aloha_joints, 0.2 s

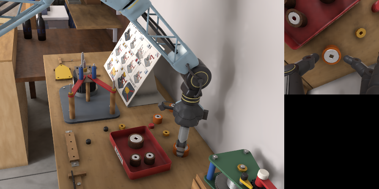R joints 43 51 -3 85 2 45 -64, 601 -544 883, -1 0 -100, 96 30 -1, 67, tips 0 -47 174, 30 124 157, 0 43 174, -30 124 157. Torso joints 537. Camera -220 -833 1572, 75 43 -51, 53 -84 7
[0.757, 0.888, -0.045, 1.479, 0.039, 0.777, -1.112, 0.44, 0.000, -0.047, 0.174, 0.030, 0.124, 0.157, 0.000, 0.043, 0.174, -0.030, 0.124, 0.157, 0.537]

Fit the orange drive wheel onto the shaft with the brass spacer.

[0.758, 0.907, -0.044, 1.481, 0.039, 0.756, -1.113, 0.39, 0.000, -0.042, 0.167, 0.030, 0.125, 0.157, 0.000, 0.039, 0.167, -0.030, 0.124, 0.157, 0.537]
